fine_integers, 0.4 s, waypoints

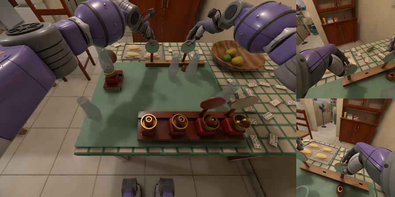R 755 -224 174, 9 42 -90, 100 -4 8, 12, tips 16 33 124, 24 61 125, 6 59 126, -10 40 66. L 756 -21 174, 8 -42 -90, -100 -2 -8, 12, tips 16 -32 124, 24 -59 126, 6 -60 125, -10 -40 66. Base. Head 0 56. Camera 175 0 481, 57 0 -82, 0 -100 0
75528,-22411,17375,-20357,-19914,-5320,1185,1552,3294,12434,2394,6060,12538,605,5897,12574,-1016,4017,6561,75588,-2144,17410,20079,-20134,5303,1239,1554,-3234,12430,2371,-5949,12570,608,-5996,12541,-995,-4049,6598,0,0,0,-10,9701

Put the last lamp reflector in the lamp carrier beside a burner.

75531,-22412,16375,-20360,-19927,-5338,52,1538,3937,12436,2396,5252,12543,605,5094,12575,-1015,4016,6570,75590,-2145,16411,20085,-20133,5322,0,1540,-3878,12432,2377,-5003,12581,608,-5188,12545,-997,-4047,6607,0,-2,0,-18,9679
